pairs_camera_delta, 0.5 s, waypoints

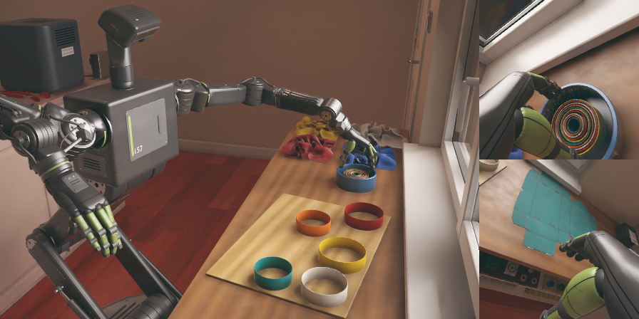R -287 152 925, 1 92 38, 87 19 -46, 96, tips 15 -12 123, 21 106 124, 4 106 125, -13 107 122, -28 104 102. L 412 18 1657, 0 93 37, -100 0 2, 92, tips 15 6 125, 24 -101 125, 7 -101 126, -10 -41 59, -22 -40 54. Base. Camera 728, -1 -92 -38

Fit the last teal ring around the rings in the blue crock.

R: position x=+0 y=+0 z=+0 | L: position x=+0 y=+0 z=+0 rotation rx=-0.1 ry=+0.3 rz=+0.2 grip=+4 thumb thumb_x=-1 thumb_y=+14 thumb_z=-5 index index_x=-1 index_y=-15 index_z=-7 middle middle_x=-1 middle_y=-11 middle_z=-4 ring ring_x=+0 ring_y=+1 ring_z=+17 little little_x=+1 little_y=+1 little_z=+8 | base forward=+0 left=+0 turn_left=+0.0
